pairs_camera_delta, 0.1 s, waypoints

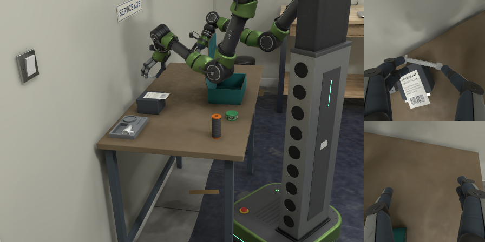R 61 -358 2259, -46 63 63, 13 -65 75, 126, tips 0 -75 146, 12 74 147, -12 74 147. L -153 -233 2023, -45 78 43, 67 -3 75, 69, tips 0 43 146, 12 -47 146, -12 -39 147. Base. Camera 1596, -4 -90 -43

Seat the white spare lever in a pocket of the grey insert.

R: position x=+0 y=+0 z=+0 rotation rx=-0.1 ry=+0.0 rz=+0.1 | L: position x=-3 y=+7 z=-27 rotation rx=-3.5 ry=+6.0 rz=+11.1 grip=-15 thumb thumb_x=+0 thumb_y=-5 thumb_z=+0 index index_x=+0 index_y=+8 index_z=+0 middle middle_x=+0 middle_y=+0 middle_z=+0 | base forward=+0 left=+0 turn_left=+0.0
